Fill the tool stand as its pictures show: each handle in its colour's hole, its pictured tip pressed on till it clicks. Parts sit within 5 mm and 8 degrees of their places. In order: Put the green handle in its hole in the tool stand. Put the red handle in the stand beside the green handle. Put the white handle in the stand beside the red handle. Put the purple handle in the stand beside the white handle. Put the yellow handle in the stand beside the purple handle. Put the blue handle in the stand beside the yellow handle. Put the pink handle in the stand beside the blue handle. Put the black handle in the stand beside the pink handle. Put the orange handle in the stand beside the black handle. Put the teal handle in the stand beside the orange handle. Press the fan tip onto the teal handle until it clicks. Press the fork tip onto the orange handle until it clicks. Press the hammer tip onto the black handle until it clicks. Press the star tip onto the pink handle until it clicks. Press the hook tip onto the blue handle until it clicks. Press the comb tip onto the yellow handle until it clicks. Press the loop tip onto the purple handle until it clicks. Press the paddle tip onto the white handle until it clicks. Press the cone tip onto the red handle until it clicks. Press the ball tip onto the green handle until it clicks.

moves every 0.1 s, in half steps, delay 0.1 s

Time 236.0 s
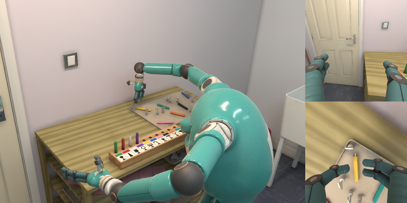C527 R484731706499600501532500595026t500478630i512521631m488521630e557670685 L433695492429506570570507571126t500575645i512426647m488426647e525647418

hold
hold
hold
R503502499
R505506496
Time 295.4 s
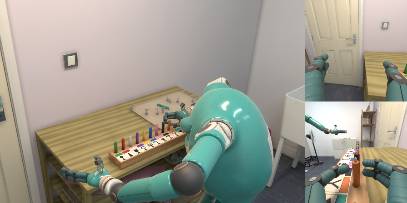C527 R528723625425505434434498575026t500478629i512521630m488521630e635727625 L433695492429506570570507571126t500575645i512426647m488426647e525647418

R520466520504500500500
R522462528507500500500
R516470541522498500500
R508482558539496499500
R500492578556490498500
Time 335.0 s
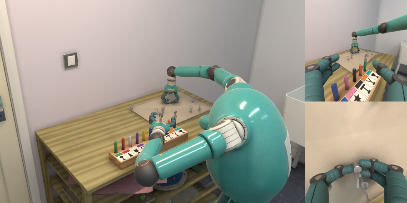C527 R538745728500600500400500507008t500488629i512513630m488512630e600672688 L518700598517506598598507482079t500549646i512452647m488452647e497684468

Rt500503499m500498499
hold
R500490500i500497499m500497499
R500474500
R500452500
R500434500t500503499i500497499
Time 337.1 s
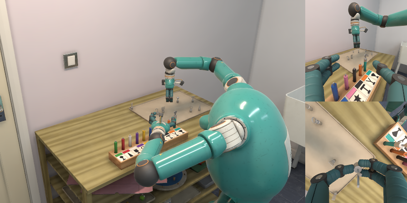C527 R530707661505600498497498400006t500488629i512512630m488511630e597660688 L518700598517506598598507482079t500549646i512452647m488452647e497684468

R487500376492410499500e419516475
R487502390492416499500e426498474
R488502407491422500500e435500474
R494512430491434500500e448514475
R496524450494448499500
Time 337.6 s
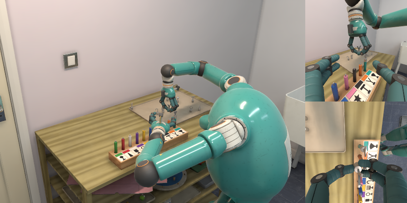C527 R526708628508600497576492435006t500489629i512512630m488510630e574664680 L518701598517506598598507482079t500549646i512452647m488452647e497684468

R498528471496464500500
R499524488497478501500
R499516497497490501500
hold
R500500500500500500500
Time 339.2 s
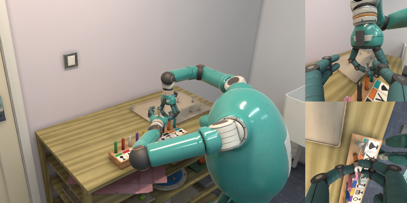C527 R527716626507600495580491441006t500489629i512512631m488510630e576669681 L516702621518505598598507482079t500549646i512452647m488452647e491682492

R501508498 L496504540
L496502518
hold
hold
hold
L500500500
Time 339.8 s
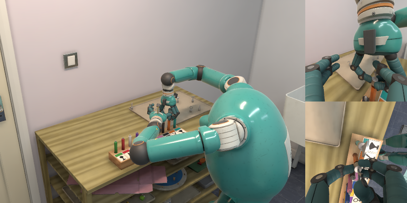C527 R527717626507600495581491441006t500489629i512512631m488510630e576669681 L516703626517506598598507482079t500549646i512452647m488452647e491683498

R500502500 L500500504
R500500500499500497500 L500500520
R500498500498500495500 L500502530
R500498500498500495500 L501502533
L499504528
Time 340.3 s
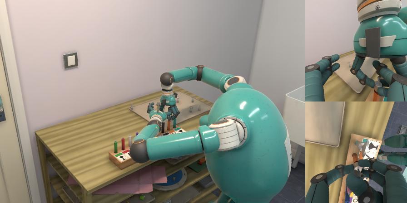C527 R527717626510599494580488441006t500489629i512512631m488510630e575669681 L516703632518506598598507482079t500549646i512452647m488452647e492684503

R498502499499500497500 L500508515
R498506499 L500516504
R500508500 L498520499500498500500
R501510503 L499524497
R500510504 L499530497
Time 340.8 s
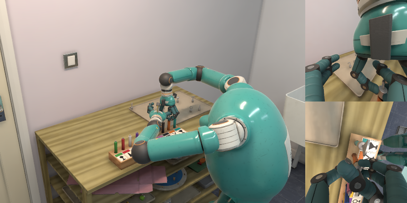C527 R527718626511599494580487442005t500489629i512512631m488510630e575670680 L515706634517505598598506483079t500548646i512452647m488452647e493688504

R500508504i500495497 L500532496t500501500
R499506502 L500526496t500502500
L502522496
L503512499
R499502502 L504502500t500502500
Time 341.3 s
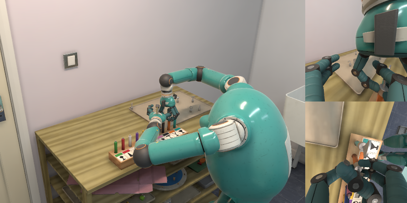C527 R527719626511599494580487441005t500489629i512512630m488510630e575670680 L515707634516506598599504483079t500549646i512452647m488452647e494690504

R500500500i500494497 L504490500
L504484500
Lt500502499
L500494500t500500499
hold
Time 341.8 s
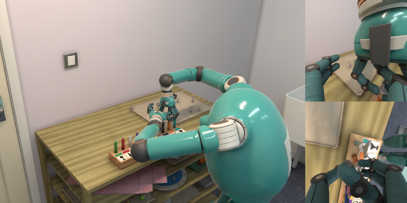C527 R527719626511599494580487441005t500489629i512512630m488510630e575670680 L515705634517506598598507483080t500550645i512452647m488452647e492686505

Lt500499500
R500500500
Rt500503499i500496498 L501498494
Rt500501500i500499500m500499500 L503496479
R500504500t500499500i500501500m500501500 L504494460t500501501
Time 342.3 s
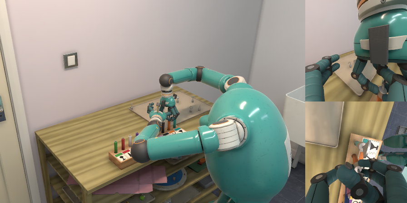C527 R527719626511599494580487441006t500488629i512512631m488511631e575670680 L515705632516505598598507483078t500548645i512452647m488452647e492685503

R500506500t500497500i500503500m500502500 L506492437
R501508498t500496500i500504500m500504500 L506488417
R503508497t500494500i500506500m500506500 L502486400
R503502497t500491500i500509500m500511500 L497486403t500503499
R503490499i500507500m500511500 L493490422
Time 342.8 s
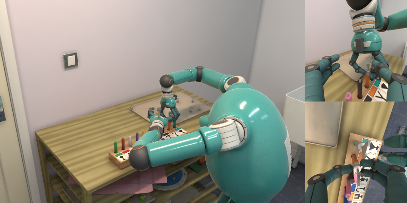C527 R528720625511599494580487441019t500482629i512519631m488518631e575671680 L516701610516506598598507483079t500549646i512452647m488452647e492681481

R500478500t500495500i500504500m500506500 L491496446t500501499
R499476502m500501500 L487498455t500499500e559600436
R499470502 L481498454e570610441
R501456503500502500500 L476500450e565584452
R502452510502508501500 L477496457e550554465
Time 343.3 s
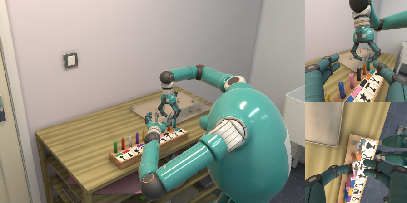C527 R528711626511599494580487441029t500477629i512522631m488523631e575667681 L512701595517506598598507483079t500549645i512452647m488452647e506700464

R506466522503516499500 L483500469
R514482539503528497500 L488500482
R522494554505542498500 L494500493
R532500566507556499500
R539500580509568500500
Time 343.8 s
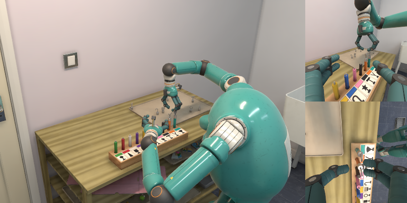C527 R533706637510599494556490418029t500477629i512522631m488523631e586661685 L509701591517506598598507482079t500549645i512452647m488452647e511705460

R544500594510578498500
R549500602510586498500 L500500500
R551502608509590500500
R550502609509592500500
R550506609507592499500
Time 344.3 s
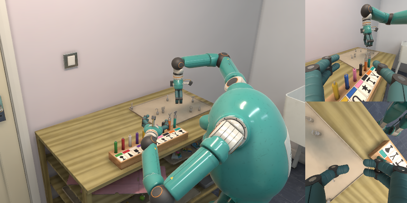C527 R545706662507600496488497401029t500477629i512522631m488523631e609652689 L509701591517506598598507483079t500549645i512452647m488452647e511705460

R550514609507592499500
R552522610507592499500
R552530610508592501500
R550538609506592501500
R550542609506592501500
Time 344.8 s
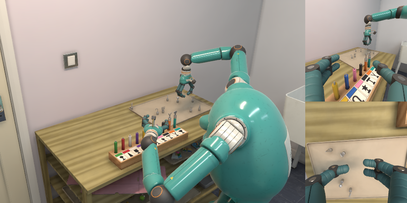C527 R560713696504600497411502454029t500477629i512522631m488523631e629637683 L509700591517506598598507483079t500549645i512452647m488452647e511705460

R550544609506592501500
R551544608505590502500
R547542602504584502500
R541542590504576502500
R532542575504564502500
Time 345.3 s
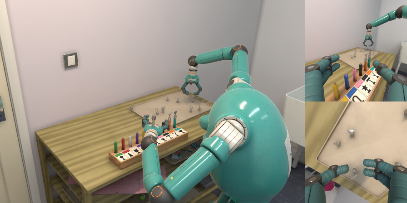C527 R573725724501600499406501534029t500477629i512522631m488523631e630640684 L509701591517506598598507483079t500549645i512452647m488452647e511705460

R526536560504550502500
R520528544502536501500
R514518528502524501500
R507510514502512501500
R502504505500504500500
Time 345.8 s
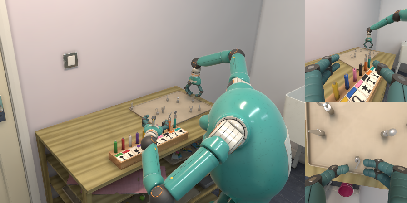C527 R579732735500600500421500561029t500477629i512522631m488523631e628645686 L509701591517506598598507483079t500549645i512452647m488452647e511705460

hold
hold
hold
R500512500500496500500
R497528501500494500500
R497540501500494500500
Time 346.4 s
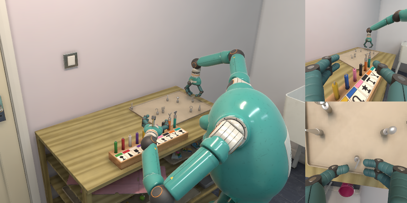C527 R579734735500600500420500560029t500477629i512522631m488523631e627647686 L509700591517506598598507483079t500549645i512452647m488452647e511705460

R498544504500496500500e487518505
R499542502
R498532499
R500524500
R500520500
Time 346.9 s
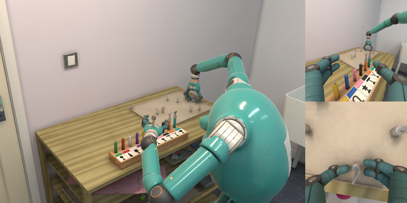C527 R578744735500600500419500558029t500477629i512522631m488523631e625652688 L509700591517506598598507483079t500549645i512452647m488452647e511705460

hold
hold
Rt500499501
R503508499500498500500i500501501
Rm500501501
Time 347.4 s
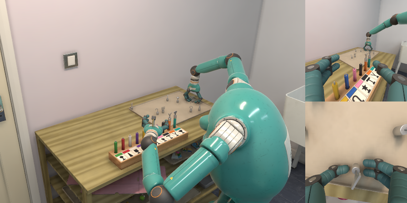C527 R578745735499600500418499558029t500477629i512522630m488522630e625652688 L509701590517506598598507483079t500549645i512452647m488452647e511705460

hold
R502506501t500504501i500497501m500497501
R503500499t500512501i500489501m500489501
R504496500i500488501m500489501
R503494499t500500499i500499500m500499500
R500496500t500500498i500499498m500499498
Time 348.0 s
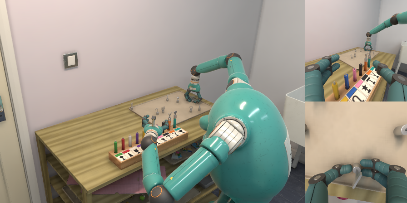C527 R579745736500600500418500558010t500487630i512513631m488514631e625651688 L509701591517506598598507483079t500549645i512452647m488452647e511705460

Rt500502498i500498498m500498498
hold
Rt500501501i500498501m500498501
Rt500499501i500500501m500501501
Rt500501499i500499499m500501500
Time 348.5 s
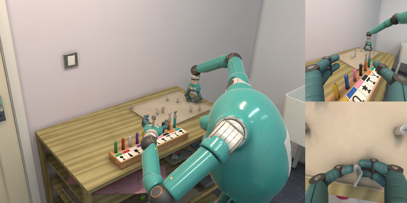C527 R578744735500600500418500558010t500486629i512513631m488512630e625651688 L509700591517506598598507483079t500549645i512452647m488452647e511705460

Rt500503498i500497498m500498499
hold
Rt500504499i500496499m500497499
hold
Ri500496498
